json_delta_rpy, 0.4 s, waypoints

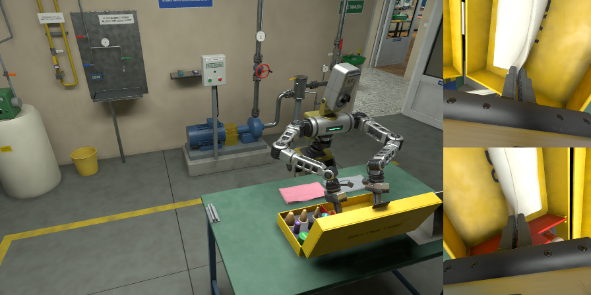R 599 -264 67, 47 11 -88, 88 1 47, 4. L 598 -45 68, 47 -10 -88, -88 -1 -47, 5. Base. Camera 1458 -1076 1037, -84 22 -49, 26 96 -2

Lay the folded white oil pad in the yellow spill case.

{"right": {"position": {"x": -21.6, "y": -0.4, "z": -20.0}, "rotation": {"roll": 0.0, "pitch": 2.2, "yaw": 0.0}, "grip": 0.02}, "left": {"position": {"x": -22.6, "y": -0.1, "z": -21.1}, "rotation": {"roll": -0.2, "pitch": 2.4, "yaw": 0.0}, "grip": 0.00}}
